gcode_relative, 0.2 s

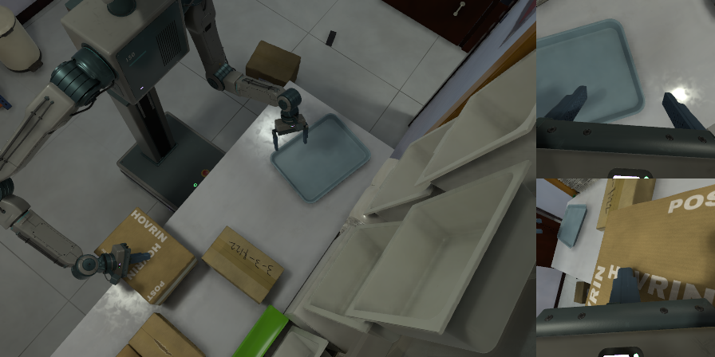R 429 -491 179, 46 67 -59, 29 -74 -61, 0. L 585 186 195, 35 -26 -90, -60 -80 0, 110. Camera 833 -462 1614, -15 31 -94, 80 59 7

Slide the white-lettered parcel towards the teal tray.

T1 G91 G1 X0.3 Y0.0 Z0.0 A0.0 B0.0 C0.0 S0.3
T2 G91 G1 X0.1 Y0.0 Z0.0
